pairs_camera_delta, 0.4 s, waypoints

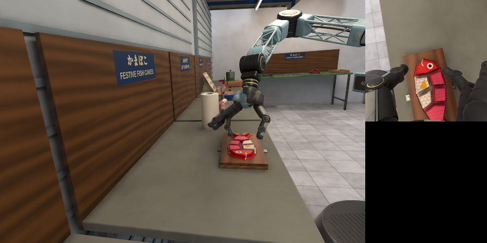R 234 40 820, -17 97 -18, -89 -7 45, 87, tips 0 -57 176, 30 126 156, 0 53 178, -30 126 155. Base. Camera 1127, -7 -96 -26

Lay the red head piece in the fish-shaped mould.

position x=+38 y=-49 z=-9 rotation rx=-0.1 ry=-0.1 rz=-0.2 grip=-1 thumb thumb_x=+0 thumb_y=+0 thumb_z=+0 index index_x=+0 index_y=+0 index_z=+0 middle middle_x=+0 middle_y=+0 middle_z=+0 ring ring_x=+0 ring_y=+0 ring_z=+0 | base forward=+0 left=+0 turn_left=+0.0
